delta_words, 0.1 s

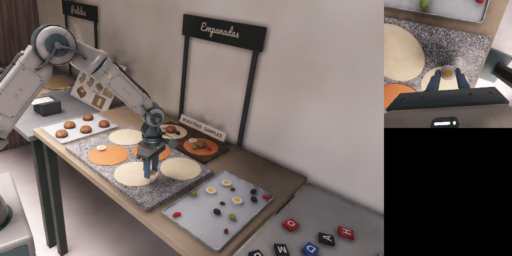R -94 602 898, 0 100 0, -45 0 -89, 37. Base. Camera 1489, 4 42 91, 100 -9 0

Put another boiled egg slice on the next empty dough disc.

R left 42 away 35 cw 2 close 2 B500500500
